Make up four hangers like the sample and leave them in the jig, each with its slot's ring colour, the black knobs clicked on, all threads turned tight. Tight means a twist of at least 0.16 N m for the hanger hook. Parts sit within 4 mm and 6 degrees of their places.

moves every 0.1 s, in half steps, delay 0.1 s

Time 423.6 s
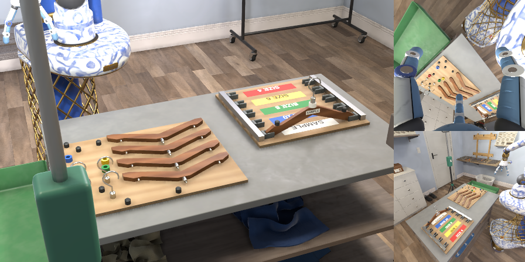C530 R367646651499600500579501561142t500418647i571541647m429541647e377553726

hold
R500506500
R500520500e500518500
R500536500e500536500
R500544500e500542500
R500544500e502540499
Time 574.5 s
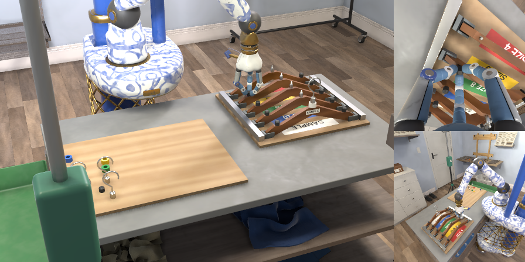C530 R537713678502600503594497533011t500488646i513507646m488507646e479593669

R500510500
R500514500
R500516500
hold
hold
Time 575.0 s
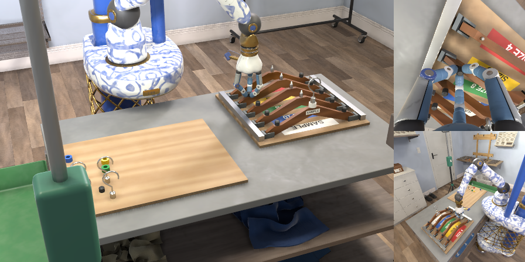C530 R537715678503600503594497533010t500488645i513507645m489507646e480594669

R500502500
R500494500
R500488500
R500486500
R498490501
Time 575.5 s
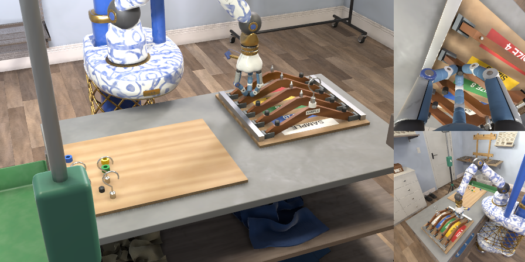C530 R537714678502600503594497533011t500488646i513507645m488507646e479593669

hold
R500498500
hold
hold
R500506500t500505498i492495496m508497496
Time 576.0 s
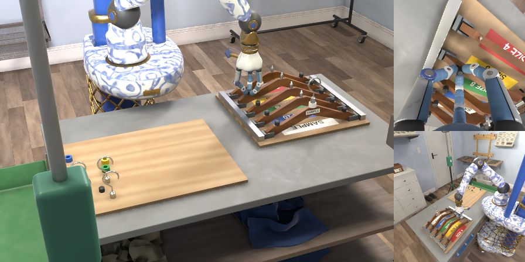C530 R537713678502600503594497533011t500488646i513507646m488507646e479593669

R500514500t500502499i497498499m503499499
R500510500t500499500i501500500m499500500
Rt500499500i501501500m499501500
Rt500498500i501501500m498501500
R500496500t500498500i502501500m498501500
R500490500t500494500i505503500m494503500
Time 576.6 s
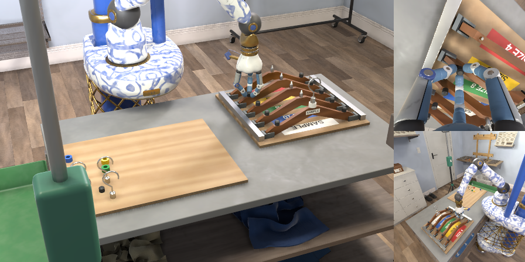C530 R537715678502600503594497533015t500486646i515508646m487508647e480594669

R499482498t500488500i510506500m490506500
R489472494500504500500t500485500i513508500m487508500
R478464484500510500500i509505500m490506500
R458474468500518500500t500494500
R436490452500526500500
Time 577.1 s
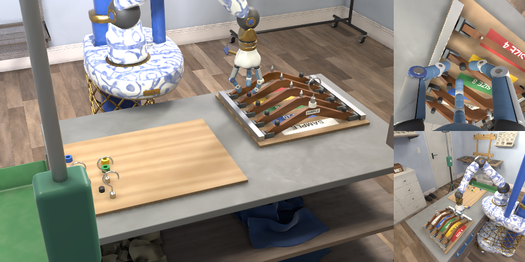C530 R535708676503600503595497530044t500470646i527515646m474515647e475589670

R422496441498532501500
R415498436500536503500
R415498436501536502500
R414498435498536501500
R414498435498538501500
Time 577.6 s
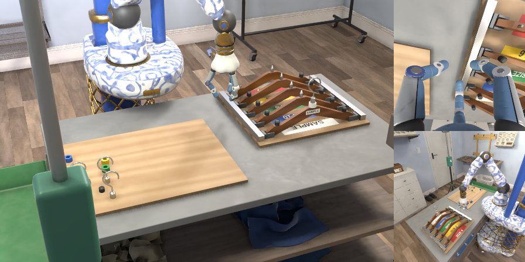C530 R514707660503600502600497500048t500468646i528516646m472516647e461582668

R415498436500538503500
R415498436500536503500e451490490
R414498435498536501500
R412498436498536501500
R415498436500536503500
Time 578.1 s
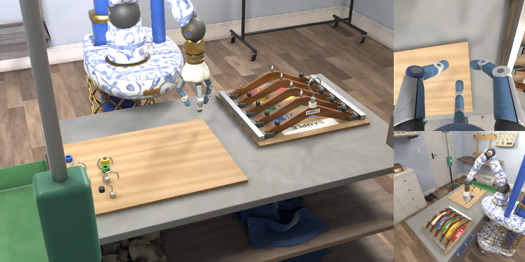C530 R489706642503600500593497464048t500468646i528516646m472516647e447578667

R416498435500536503500
R415498434498536501500
R414498435498538501500
R413498438501538502500
R415498436501536502500
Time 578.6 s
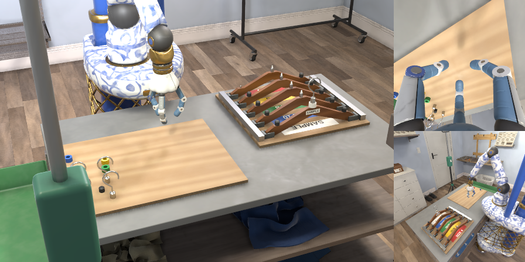C530 R465706624502600500575498434048t500468646i528516646m472516647e436578664

R415496434498536501500
R415496436498536501500
R415498436500536503500
R414498435500536503500
R415500436500536503500
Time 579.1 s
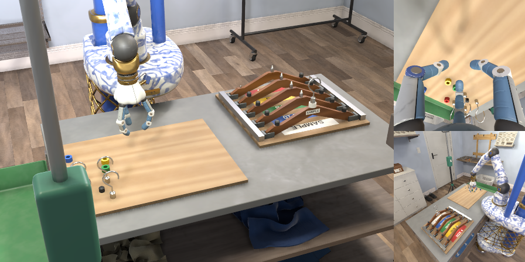C530 R441705606501600500547499412048t500468646i528516646m472516647e426582658

R424504444498534501500
R439508452498530501500
R462520469498524501500
R482530486498518501500
R495522497498510501500
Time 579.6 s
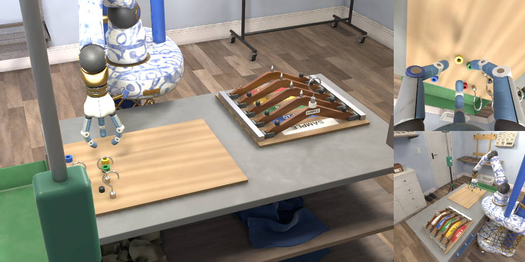C530 R422708592500600500519500402048t500468646i528516646m472516647e420589651

hold
hold
R501498502500500500500
hold
R500500500
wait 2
R501522502t500502501i499499501m502498500
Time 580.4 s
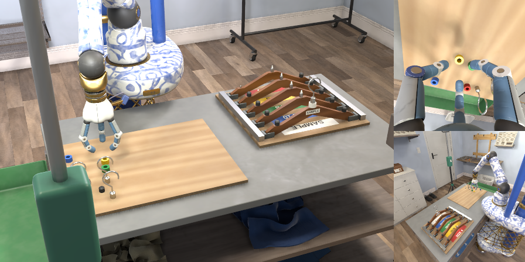C530 R421711592500600500514500401048t500468646i528516646m472516647e420590649

R501544502t500504501i497498501m504497500
R503548500t500504500i496498500
R503544500t500506500i495497500m505498500
R501532502t500506500i495497500m505498500
R500520500t500505500i495498500m505498500
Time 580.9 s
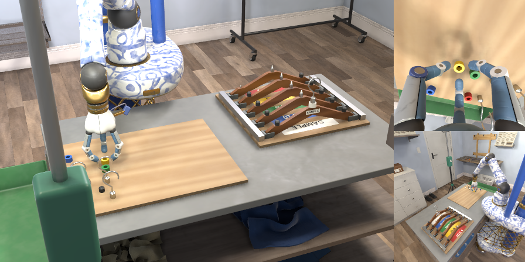C530 R422721592500600500514500401039t500473647i524514647m476514647e420596644

R498510501t500506500i495497500m504497500
Rt500506500i495497500m504497500
Rt500505500i495497500m504497500
Rt500506500i495497500m505497500
Rt500506500i495497500m505498500
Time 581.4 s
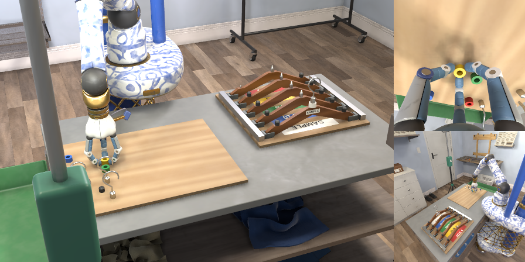C530 R422723592500600500514500401023t500482647i517510647m482510647e420597643

Rt500502499i497498499m503499499
R503496500t500504497i493496496m507496496
R510478505500498500500t500507495i489494493m511493493
R520460514500492500500t500509495i488494493m512493493
R542464530500484500500t500508496i489495494m511494494
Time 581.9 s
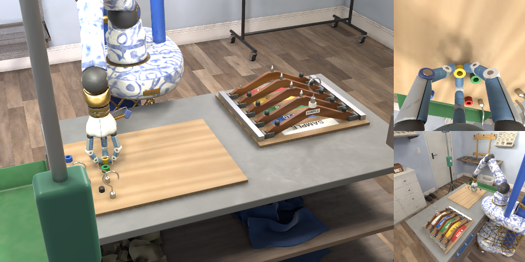C530 R423721592500600500515500401018t500484646i515508647m484509647e421596644

R565478544501478502500i490495495e522470526
R577484552501474502500e528472526
R583482555502472499500e535472528
R586482558502470499500
R587484559502470499500
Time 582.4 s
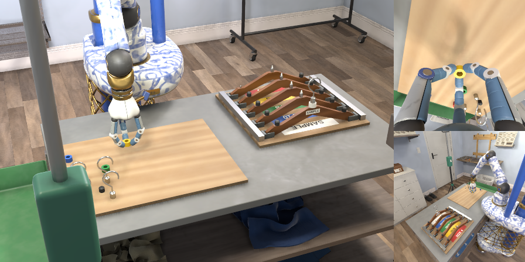C530 R440714604500600500535500406018t500485646i515508646m484509646e428587652

R586484558502470499500
R586482558500470500500
R586482558501472502500
R586484558503472500500
R586484558502470499500
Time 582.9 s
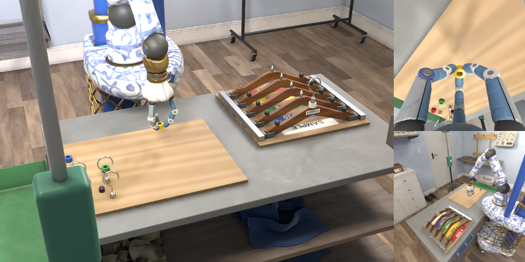C530 R462710619500600499558500419018t500485646i514508646m484509646e439581661

R586484558502470499500
R587482557502470499500
R587482557502470499500
R586484558502470499500
R584484556500470500500
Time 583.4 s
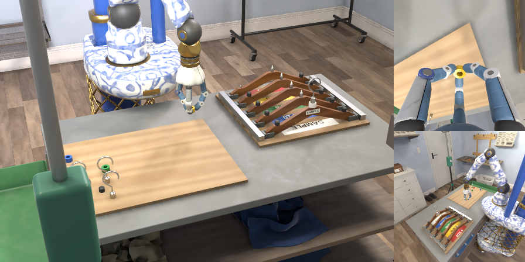C530 R489705637500600500581500441018t500485646i514508646m484509646e449578668

R584484556500472500500
R586482558502472499500
R586482558502470499500
R586484558502470499500
R586484558502470499500e538516501
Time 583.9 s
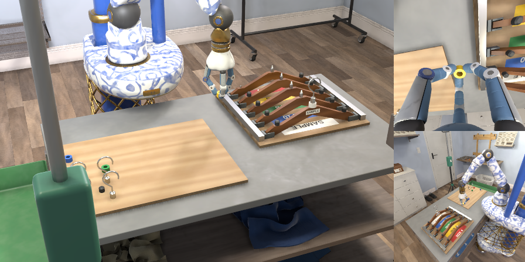C530 R513700653499600500594501466018t500485646i514508646m484509646e459580672

R586484558502470499500e540518500
R586484558499470498500e545522503
R586482558499470498500e548524506
R586482558502472499500
R586484558502472499500
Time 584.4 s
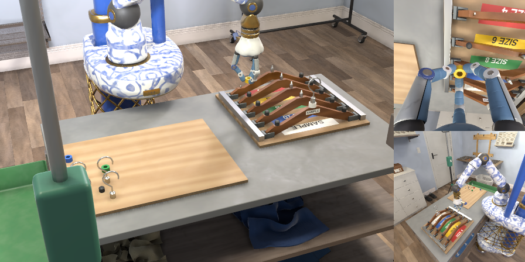C530 R537695669499600500600501495018t500485646i514508646m484509646e472585673

R586484555502470499500
R584484556500470497500
R573488550499474498500
R560496541500478500500
R538512525502482499500
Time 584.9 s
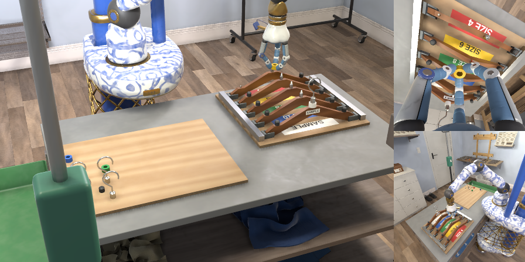C530 R561691685499600500597501522018t500485646i514508646m484509646e487595677

R518526511500484497500
R504518505
R500506500
hold
hold
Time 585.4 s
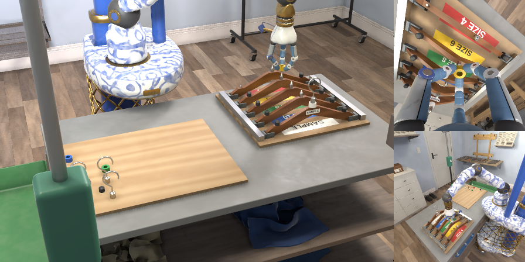C530 R566695688500600500594500533018t500485646i514508646m484509646e492600678

hold
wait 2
R498508501499500498500
R497518500497500497500i490496495m512494494
R497522500497500497500
R499520498
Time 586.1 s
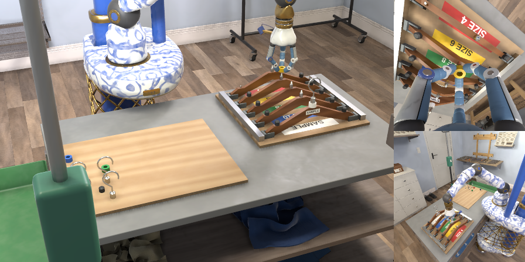C530 R566697688501600499594499533018t500485646i515508646m484509646e492600678

R500518500
R500516500
R500510500
hold
hold
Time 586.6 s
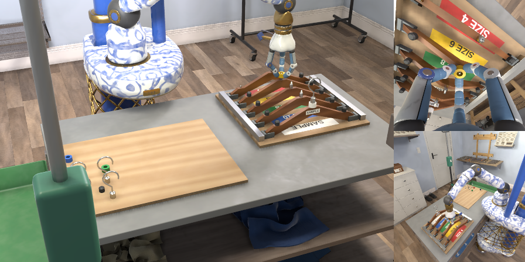C530 R566702688502600499594499533018t500485646i515509646m484509646e493602678

hold
R499506498t500504499i495498498m506497497
R499514498t500500501i499500500m501500500
R500514500t500499500i501500500m499500500
Rt500498499i501501500m499501500
Rt500498499i502501500m498501500
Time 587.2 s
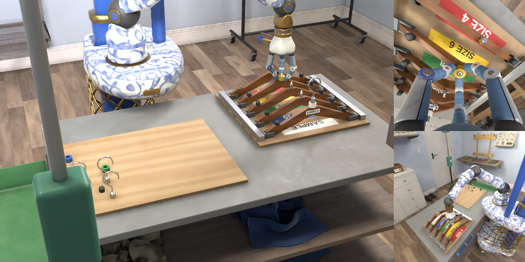C530 R566704688502600499594499533021t500483647i516509647m482510647e494603678

Rt500497500i502502500
R500496500t500491501i507504500m493504500
R499490498t500487501i511506500m490506500
R492472497498502501500t500489500m492505500
R482458492498506501500
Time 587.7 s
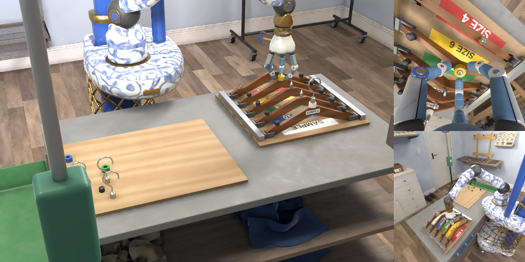C530 R565703688502600498594499533041t500472647i524514647m475514647e494602678

R463468479500512500500
R443486468500520500500t500499500
R423498458500526500500
R411504453501530502500
R408504450501532502500
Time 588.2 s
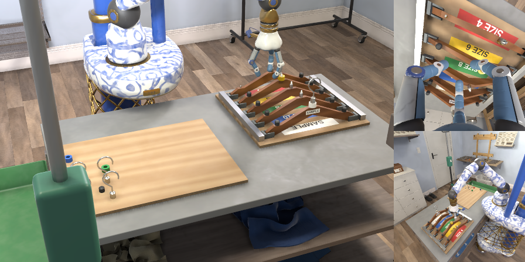C530 R550697680502600498599498516048t500468647i528516647m472516647e483592676

R408504450501532502500
R408504450501532502500e442468492
R408504450500532503500e444472494
R408504450500532503500
R410504452501532502500
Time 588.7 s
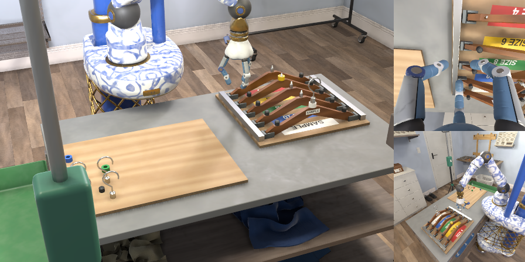C530 R525699666501600498599499485048t500468647i528516647m472516647e466581674

R410504452500532500500
R408504450498530501500
R408504450500530503500
R411504450501532502500
R410504449501532502500
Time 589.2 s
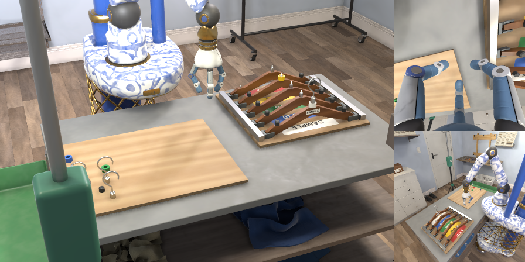C530 R499700652500600498590499455048t500468647i528516647m472516647e453575676

R408504450500532500500
R410504452500532500500
R410504452500530503500
R408504450500530503500
R408504450500532500500
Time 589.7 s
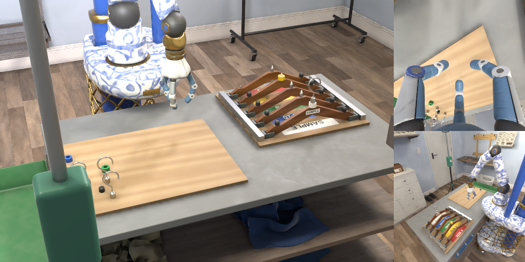C530 R473701638500600499572499431048t500468647i528516647m472516647e442573675

R408504450500532500500
R408504450500532503500
R410504452500532503500
R410504452498530501500
R408504450498530501500
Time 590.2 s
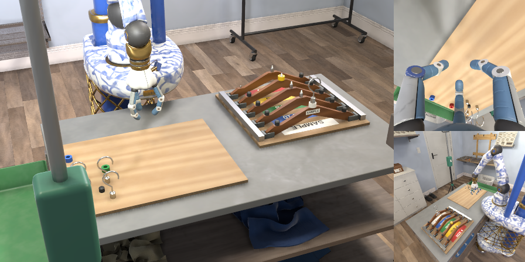C530 R447703625500600500547500412048t500468647i528516647m472516647e433574671

R408504450500532500500
R410504449500532500500
R411504450498532501500
R408504450498532501500
R408504450500532500500e458524473
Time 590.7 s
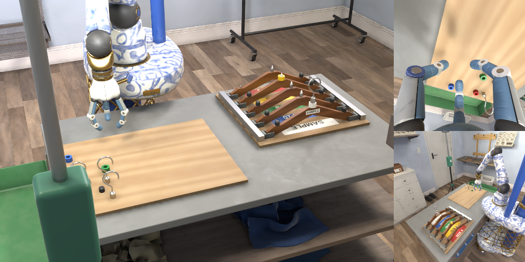C530 R422704610500600500518500402048t500468647i528516647m472516647e423579664

R408504450500530500500e459526472
R412504452498530501500e465528472
R422508457498528501500
R436514466498526501500
R459524478498522501500
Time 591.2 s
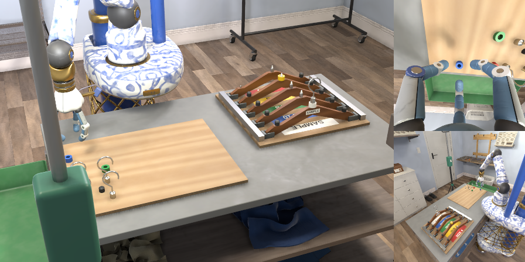C530 R398706598501600500489500401048t500468647i528516647m472516647e412587656

R482530489498516501500
R495522497
hold
R500500500500500500500
R500498500
